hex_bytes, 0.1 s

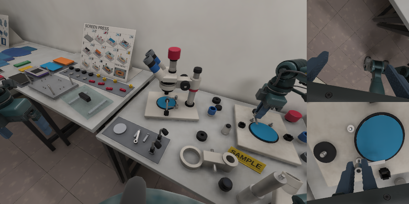R 452 404 388, 0 100 0, -39 0 -92, 15. L -403 346 250, 0 100 -1, 99 1 12, 110. Base. Camera 1233, 0 65 76, 100 0 0

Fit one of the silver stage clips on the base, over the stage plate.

7FE80183380B81B81CFFE800800800800800800000800800800
